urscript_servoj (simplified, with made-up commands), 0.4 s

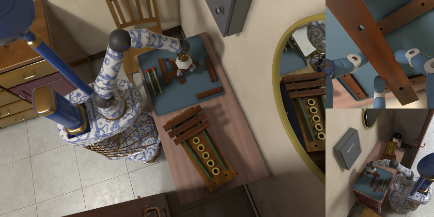R joints -31 34 -27 102 20 48 -42, 523 90 130, 2 1 -100, 80 60 2, 41, tips 0 -27 145, 28 16 146, -23 13 145. Torso joints 547. Base. Camera 340 -539 1400, -1 33 -94, 95 -30 -11
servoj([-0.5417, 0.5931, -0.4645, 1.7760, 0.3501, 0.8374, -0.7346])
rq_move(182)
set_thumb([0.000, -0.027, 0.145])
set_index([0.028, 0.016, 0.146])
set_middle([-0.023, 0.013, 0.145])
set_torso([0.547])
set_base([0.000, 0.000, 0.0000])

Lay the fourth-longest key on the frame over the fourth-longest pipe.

servoj([-0.3982, 0.4984, -0.5236, 1.8521, 0.3169, 0.8637, -0.9430])
rq_move(210)
set_thumb([0.000, -0.023, 0.144])
set_index([0.018, 0.010, 0.143])
set_middle([-0.018, 0.011, 0.143])
set_base([0.000, 0.000, -0.0001])
